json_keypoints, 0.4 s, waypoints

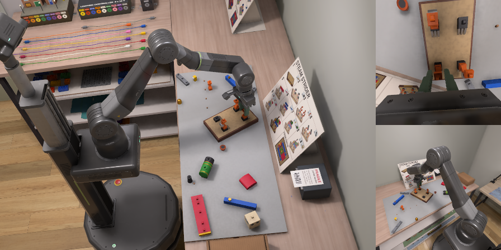R 671 91 94, 0 0 -100, -45 89 0, 27. Base. Camera 524 -1143 1548, -6 63 -77, 99 -5 -12
{"arm": {"points": [671.8, 91.3, 214.3, 682.1, 69.8, 94.3, 660.9, 112.2, 94.3]}, "base": [0.0, 0.0, 0.000]}

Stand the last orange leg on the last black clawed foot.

{"arm": {"points": [659.8, 111.9, 259.3, 668.0, 84.2, 139.3, 651.0, 139.1, 139.3]}}
